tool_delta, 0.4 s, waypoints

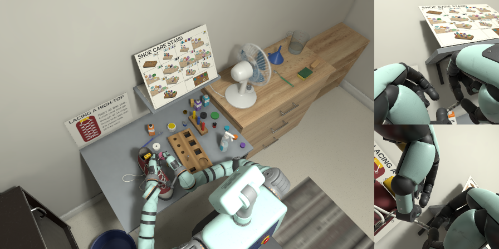R -82 1330 683, -47 52 71, -36 -85 38, 0, tips 15 32 90, 16 44 92, 6 37 57. L -106 1328 663, 31 56 77, 42 64 -64, 6, tips 15 -26 90, 15 -53 92, 6 -36 62. Base. Camera 1505, 2 83 55, 100 -3 0

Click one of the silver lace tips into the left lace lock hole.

R500500500t500501500i500498499m500500500 L504500518498510502499t500500500i500501500m500500500
